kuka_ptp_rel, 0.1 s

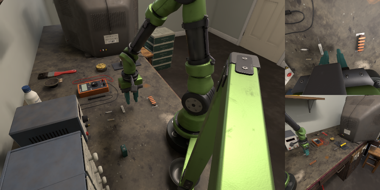R joints 12 12 1 134 -11 40 21, 280 -60 56, 0 0 -100, -68 -74 1, 28. Camera 14 423 555, 30 -70 -65, -92 -40 0

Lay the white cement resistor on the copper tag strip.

PTP_REL {A1 -1.26, A2 1.29, A3 0.46, A4 -0.94, A5 -0.09, A6 -0.71, A7 1.77}
